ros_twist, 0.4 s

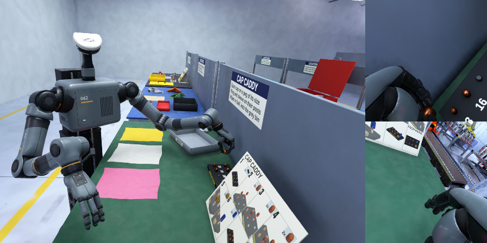R 568 -273 130, 0 0 -100, 100 0 0, 96, tips 17 -13 122, 29 106 123, 6 107 125, -18 107 121. L 622 494 112, -1 1 -100, -85 -53 0, 12, tips 17 -31 123, 25 -59 124, 6 -58 124, -14 -43 56. Base. Camera 1164 -517 665, -62 71 -33, 74 67 6

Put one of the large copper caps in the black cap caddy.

right_twist: {linear: {x: 0.000, y: 0.000, z: 0.000}, angular: {x: 0.00, y: 0.00, z: 0.00}}
right_gripper: {position: 0.096}
right_thumb: {thumb_x: 0.000, thumb_y: 0.000, thumb_z: 0.000}
right_index: {index_x: 0.000, index_y: 0.000, index_z: 0.000}
right_middle: {middle_x: 0.000, middle_y: 0.000, middle_z: 0.000}
right_ring: {ring_x: 0.000, ring_y: 0.000, ring_z: 0.000}
left_twist: {linear: {x: 0.152, y: -0.120, z: -0.024}, angular: {x: 0.02, y: -0.01, z: -0.23}}
left_gripper: {position: 0.000}
left_thumb: {thumb_x: 0.000, thumb_y: 0.000, thumb_z: 0.000}
left_index: {index_x: 0.000, index_y: 0.000, index_z: 0.000}
left_middle: {middle_x: 0.000, middle_y: 0.000, middle_z: 0.000}
left_ring: {ring_x: 0.000, ring_y: 0.000, ring_z: 0.000}
cmd_vel: {linear: {x: 0.000, y: 0.000}, angular: {z: 0.000}}
